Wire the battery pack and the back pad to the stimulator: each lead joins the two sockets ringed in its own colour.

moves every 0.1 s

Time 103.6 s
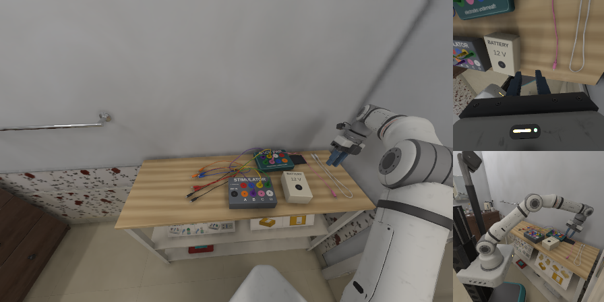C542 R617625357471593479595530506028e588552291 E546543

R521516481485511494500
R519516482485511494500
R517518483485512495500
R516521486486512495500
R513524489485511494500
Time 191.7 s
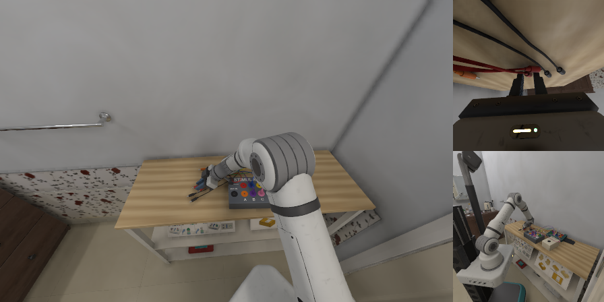C542 R462661355429571500500500400020e523551296 E546543

R496504500
hold
hold
R500502500500499500480
hold
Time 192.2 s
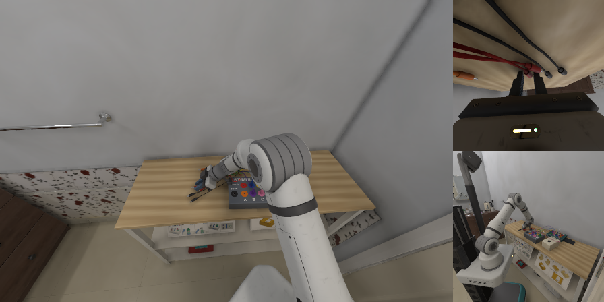C542 R461662356429571500500500400018e523552297 E546543

hold
hold
hold
hold
R500497500502499497500
R500491500504497493500
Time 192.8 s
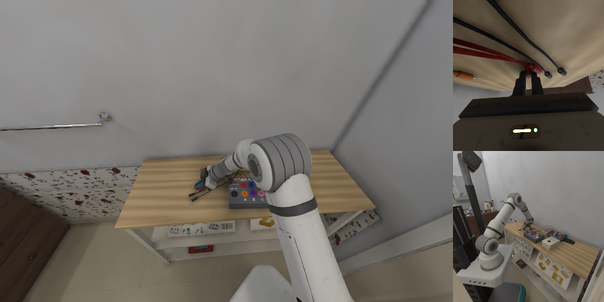C542 R461662356430572500501501400011e523551296 E546543

R502482499506494490500
R504476499508492487500
R508473500509492485500
R511472500509492485500
R515473499509491485500
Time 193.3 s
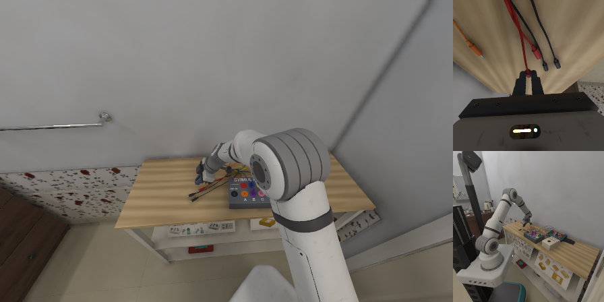C542 R464650355448585503515513402011e522542287 E546543

R518475498508491485500
R520478497508491485500
R522480497509491485500
R524481498509492485500
R526482498509492485500
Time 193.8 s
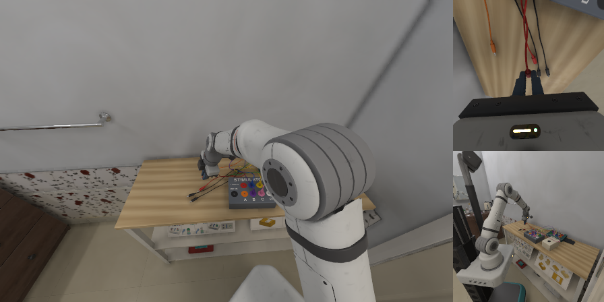C542 R475638354471595511535521409011e524533276 E546543

R527485497509491485500
R527487497509491485500
R528489497508492485500
R529491497508492485500
R530493497509492485500
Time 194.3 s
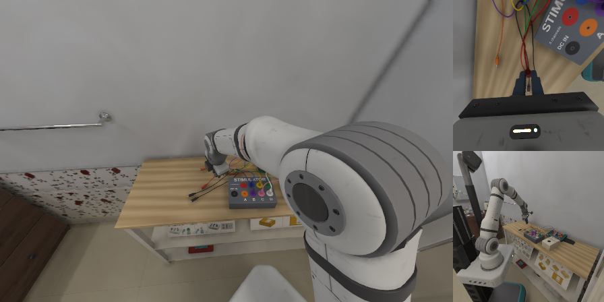C542 R490632352494597523554522419011e527527267 E546543

R530494497509491485500
R530495497509491484500
R530497497509492484500
R530500497509492485500
R530502497509492485500
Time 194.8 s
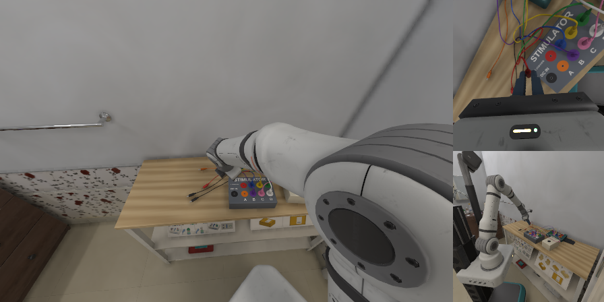C542 R504630351514592538570518431011e530523260 E546543

R530505497509491485500
R528509497509491485500
R524513498508491485500
R518516498508492485500
R511516499508493487500
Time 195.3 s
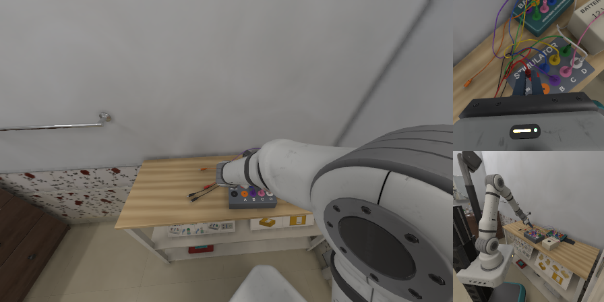C542 R518636349530577556584505446011e530523260 E546543

R505513500507494490500
R502507500504496494500
R500502500
hold
hold
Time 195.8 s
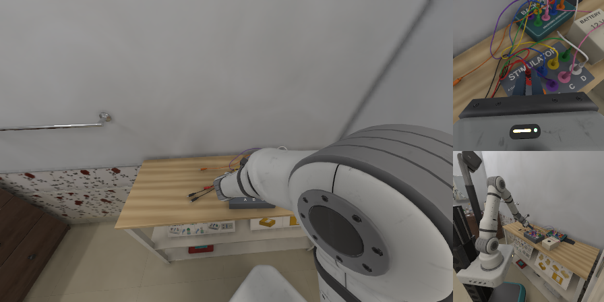C542 R519639349534570562588500452011e527525262 E546543

R500507499
R500514498
R500514498
R500510499
R500505500
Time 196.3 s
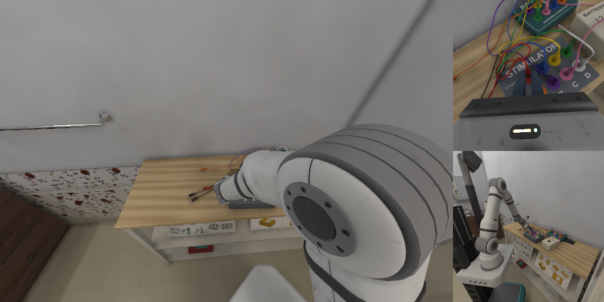C542 R519644349534570562588500452011e525527265 E546543

R500504501
R500504501
R500505500
R500504500
hold
